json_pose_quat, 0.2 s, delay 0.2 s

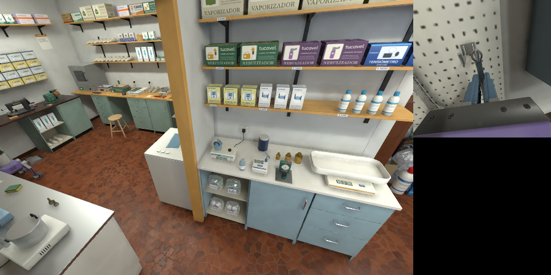R 740 354 616, 98 -19 -11, -19 -98 0, 12. Base. Camera -3745 842 1231, 31 -78 -54, -94 -33 -7
{"arm": {"position": [0.740, 0.354, 0.616], "rotation": [0.062, 0.740, -0.073, 0.666], "gripper": 0.012}, "base": [0.000, 0.000, 0.000]}

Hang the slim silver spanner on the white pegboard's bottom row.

{"arm": {"position": [0.743, 0.354, 0.617], "rotation": [0.062, 0.735, -0.073, 0.672], "gripper": 0.000}, "base": [0.000, 0.000, -0.001]}
